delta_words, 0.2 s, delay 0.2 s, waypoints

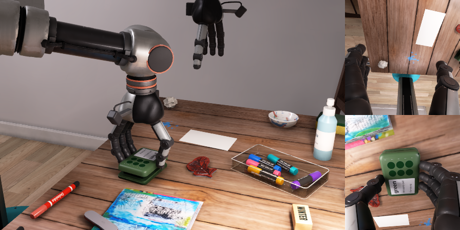R -60 406 785, -1 100 0, -88 -1 48, 64, tips 0 -43 145, 23 38 147, 0 38 147, -23 38 146. L 87 256 1057, 0 100 0, -34 0 -94, 126, tips 0 76 145, 23 -74 147, 0 -74 147, -23 -74 147. Camera 1193, 0 37 93, 100 -1 0

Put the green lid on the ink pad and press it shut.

R left 2 down 10 tipright 1 close 14t500528494i500482497m500482498r500482498 L right 0
